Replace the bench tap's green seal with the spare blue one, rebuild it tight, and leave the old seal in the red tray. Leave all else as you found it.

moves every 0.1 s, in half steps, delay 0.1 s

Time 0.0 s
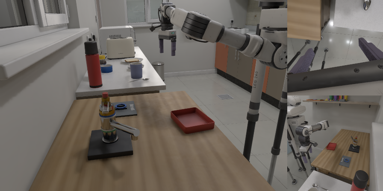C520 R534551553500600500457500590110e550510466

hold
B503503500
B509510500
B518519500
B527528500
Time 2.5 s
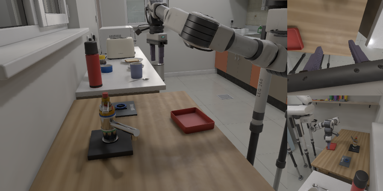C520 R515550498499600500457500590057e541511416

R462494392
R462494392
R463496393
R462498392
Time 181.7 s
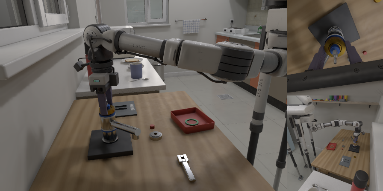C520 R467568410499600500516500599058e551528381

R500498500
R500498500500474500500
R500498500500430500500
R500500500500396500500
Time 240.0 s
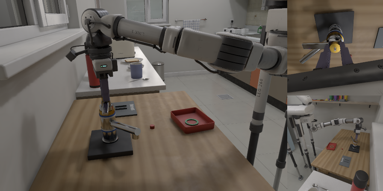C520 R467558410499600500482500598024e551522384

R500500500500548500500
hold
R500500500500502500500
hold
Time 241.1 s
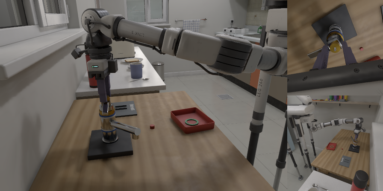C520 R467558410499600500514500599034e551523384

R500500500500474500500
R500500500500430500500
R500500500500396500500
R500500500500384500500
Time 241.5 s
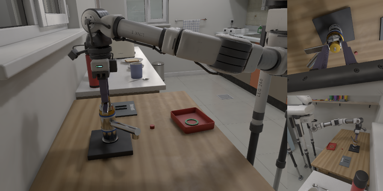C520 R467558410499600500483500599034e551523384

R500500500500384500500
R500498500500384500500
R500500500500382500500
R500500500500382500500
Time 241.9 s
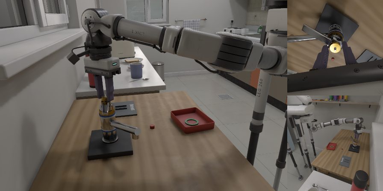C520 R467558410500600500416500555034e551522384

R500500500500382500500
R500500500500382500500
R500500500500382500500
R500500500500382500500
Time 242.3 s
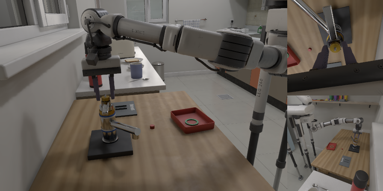C520 R467558410500600500403500475034e551521384

R500500500500382500500
R500500500500382500500
R500500500500382500500
R500500500500382500500
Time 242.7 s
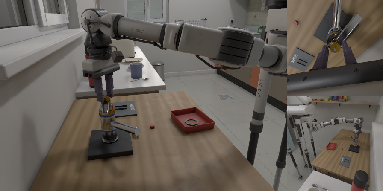C520 R467558410500600500453500412034e552519384

R500500500500382500500
R500500500500382500500
R501500498500382500500e501498498
R500500500500384500500
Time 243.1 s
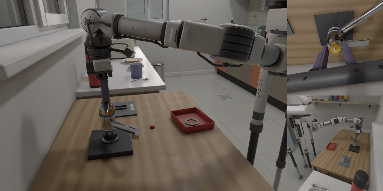C520 R467558410500600500534501406034e552517384

R500500500500384500500
R500500500500382500500
R500500500500382500500
R500500500500382500500
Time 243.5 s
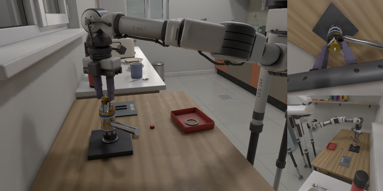C520 R467558410499600500596501471034e553516384

R500498500500382500500
R500498500500382500500
R500500500501382498500
R500500500501382498500
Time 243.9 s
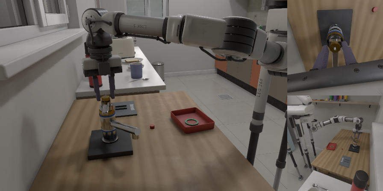C520 R467558410499600500591501542034e553514384

R500500500500406500500
R500500500500452500500
hold
hold
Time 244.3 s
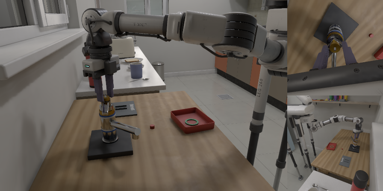C520 R467558410499600500557500582034e554512385

R500500500500500500500
hold
hold
R500500500500500500478
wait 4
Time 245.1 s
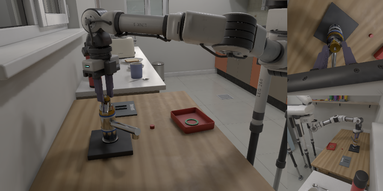C520 R467558410499600500557500582025e554512385

hold
R500500500500526500500
R500500500500570500500
R500500500500604500500
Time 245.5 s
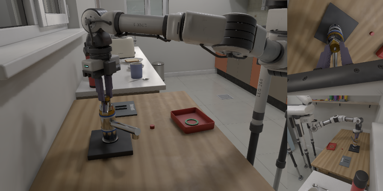C520 R467558410499600500567500575023e554512385

R500500500500614500500
R500500500500616500500
R500500500500618500500
R500500500500618500500
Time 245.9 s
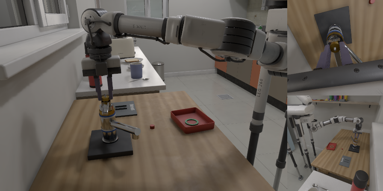C520 R467558410500600500600500504023e553514385

R500500500500618500500
R500500500500618500500
R500500500500618500500
R500500500500618500500
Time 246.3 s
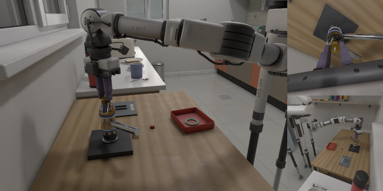C520 R467558410500600500570500429023e552516384

R502500501500618500500
R502500501500618500500
R502500501500618500500
R500500500500618500500
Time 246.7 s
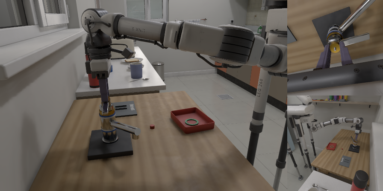C520 R467558410499600500495500400023e552518384

R500500500500618500500
R500500500500618500500
R501500498500618500500
R501500498500618500500
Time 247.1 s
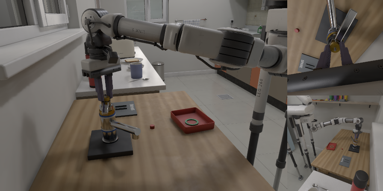C520 R467558410499600500423499437023e552520384

R500500500500618500500
R500500500500618500500
R500500500500618500500
R500500500500618500500
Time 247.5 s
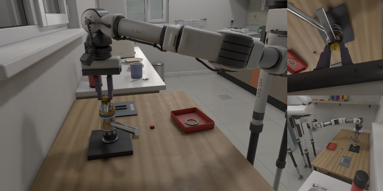C520 R467558410499600500401499515023e552521384

R500500500500618500500
R500500500500618500500
R500500500500618500500
R500500500500618500500
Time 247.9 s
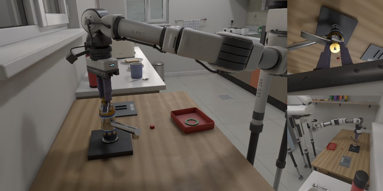C520 R467558410499600500444499583023e551522383

R500500500500618500500
R500500500500592500500
R500500500500548500500
hold
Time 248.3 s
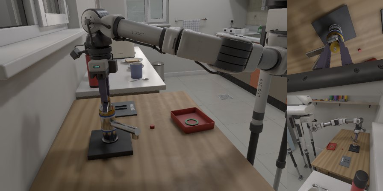C520 R467558410500600500512500599023e551523384

R500500500500502500500
hold
hold
R500500500500500500511
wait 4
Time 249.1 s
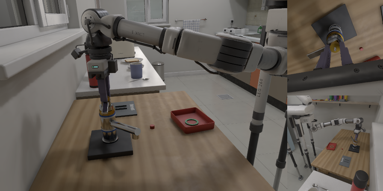C520 R467558410500600500514500599023e551523384

hold
R500500500500476500500
R500500500500432500500e497502501
R500500500500396500500
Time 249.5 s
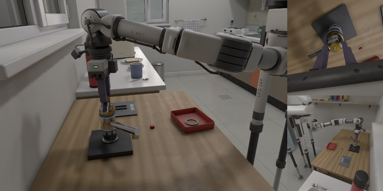C520 R467558410500600500509500600034e551523384

R500500500500384500500
R500500500500382500500
R500500500500382500500
R500500500500382500500
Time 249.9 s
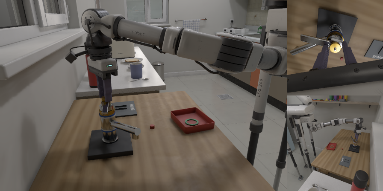C520 R467558410499600500437499578034e551522384

R501500498500382500500
R500500500500382500500
R500500500500382500500
R500500500500382500500
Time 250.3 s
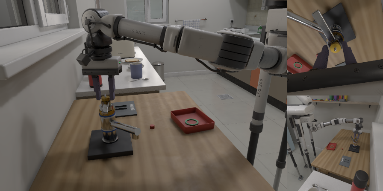C520 R468558410499600500400499506034e552521383

R500500500500382500500
R500500500500382500500
R500500500500382500500e500500500
R500500500500382500500
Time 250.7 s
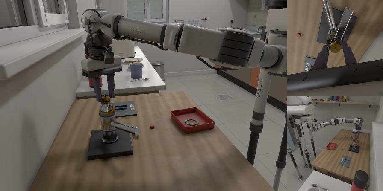C520 R467558410499600500428499430034e552519384

R500500500500382500500
R500500500500384500500
R500500500500384500500
R500500500500382500500
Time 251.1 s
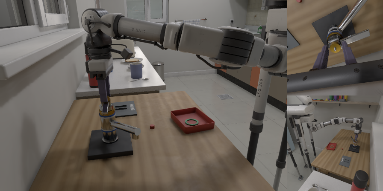C520 R468558410500600500503500400034e552519384

R500500500500382500500
R500500500500382500500
R500500500500382500500
R500500500500382500500
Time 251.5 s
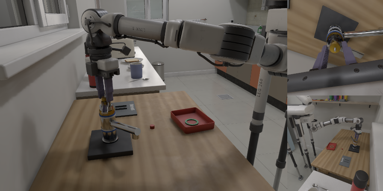C520 R467558410500600500576500435034e552517384

R501500498500382500500
R500500500500382500500
R500500500500382500500
R500500500500382500500
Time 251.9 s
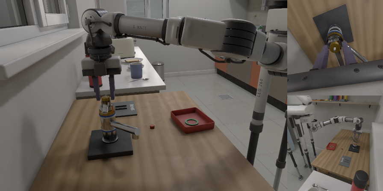C520 R468558410499600500599501512034e553515384

R500500500500382500500
R500500500500408500500
R500500500500452500500
R500500500
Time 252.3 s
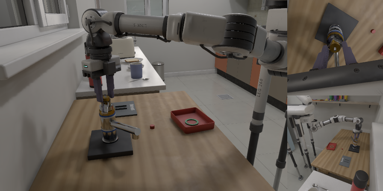C520 R467558410499600500562500578034e554512385

hold
hold
R500500500500500500478
hold
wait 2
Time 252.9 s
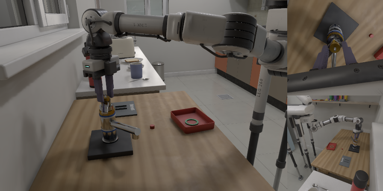C520 R467558410499600500557501582034e554512385

hold
hold
R500500500500526500500
R500500500500570500500
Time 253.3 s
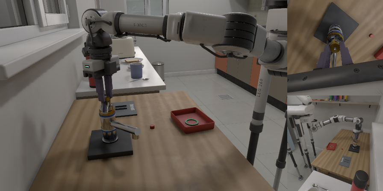C520 R467558410499600500558501581023e554512385

R500500500500602500500
R500500500500614500500
R500500500500618500500
R500500500500618500500
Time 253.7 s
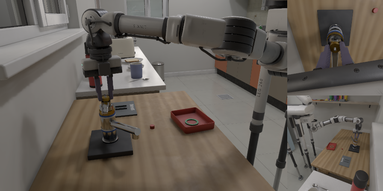C520 R467558410499600500597501524023e553514384

R500500500500618500500
R500500500500618500500
R500500500500618500500
R500500500500618500500
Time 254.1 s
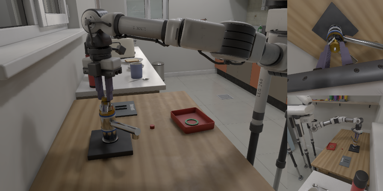C520 R467558410499600500583501445023e553516384

R500500500500618500500
R502500501500618500500
R502500501500618500500
R500500500500618500500
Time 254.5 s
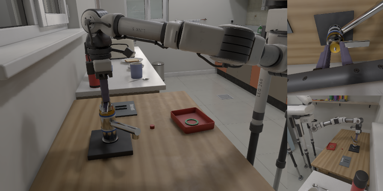C520 R467558410499600500515500401023e552518384

R500500500500618500500
R500500500500618500500
R500500500500618500500
R500500500500618500500
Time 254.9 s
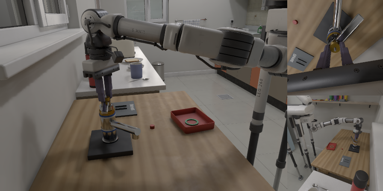C520 R467558410500600500437500422023e552519384

R500500500500618500500
R500500500500618500500
R500500500500618500500
R500500500500618500500
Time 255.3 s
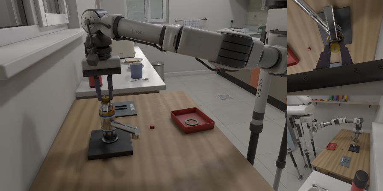C520 R467558410500600500400500504023e551521384

R500500500500618500500
R500500500500618500500
R500500500500618500500
R500500500500618500500
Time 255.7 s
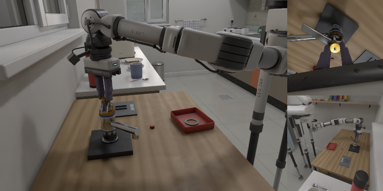C520 R467558410500600500428500570023e551522384

R500500500500618500500e498512499
R500500500500618500500
R500500500500592500500
R500500500500548500500
